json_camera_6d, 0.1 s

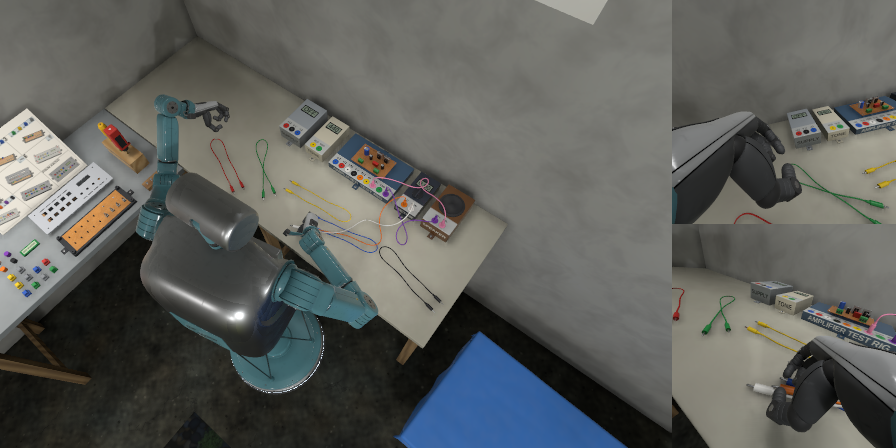R -134 8 1673, -43 20 88, 42 -82 39, 9, tips 18 30 106, 18 64 108, 7 43 74. L -416 -368 1601, 47 58 67, -46 81 -38, 9, tips 17 -30 106, 18 -64 108, 6 -43 74. Base. Camera 1527, -3 -44 -90
{"right": {"position": [-0.134, 0.008, 1.673], "rotation": [-0.801, -0.535, -0.268, 0.418, -0.821, 0.390], "gripper": 0.009, "thumb": [0.018, 0.030, 0.106], "index": [0.018, 0.064, 0.108], "middle": [0.007, 0.043, 0.074]}, "left": {"position": [-0.416, -0.368, 1.601], "rotation": [0.754, 0.128, -0.645, -0.458, 0.806, -0.375], "gripper": 0.009, "thumb": [0.017, -0.030, 0.106], "index": [0.018, -0.064, 0.108], "middle": [0.006, -0.043, 0.074]}, "base": [0.000, 0.000, 0.000]}

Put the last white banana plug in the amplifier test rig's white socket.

{"right": {"position": [-0.138, 0.008, 1.676], "rotation": [-0.802, -0.534, -0.267, 0.417, -0.821, 0.390], "gripper": 0.009, "thumb": [0.018, 0.030, 0.106], "index": [0.017, 0.065, 0.108], "middle": [0.007, 0.044, 0.074]}, "left": {"position": [-0.416, -0.368, 1.601], "rotation": [0.753, 0.128, -0.645, -0.458, 0.806, -0.375], "gripper": 0.009, "thumb": [0.017, -0.029, 0.106], "index": [0.018, -0.064, 0.107], "middle": [0.006, -0.043, 0.074]}, "base": [0.000, 0.000, 0.000]}
